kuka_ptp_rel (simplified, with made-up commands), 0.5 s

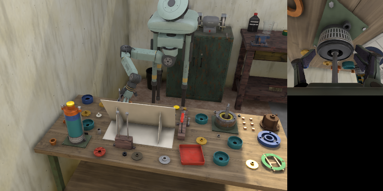R joints 92 97 -97 125 -119 83 -83, 631 -306 63, 25 -43 -86, 86 50 0, 108. Torso joints 619. Base. Camera 2135 210 1142, -83 -18 -53, -21 98 0

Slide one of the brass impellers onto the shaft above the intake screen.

PTP_REL {A1 1.64, A2 7.23, A3 13.60, A4 -3.60, A5 15.12, A6 4.76, A7 -7.23}
GRIP(68.3)
SET_torso({t1 -1.8})
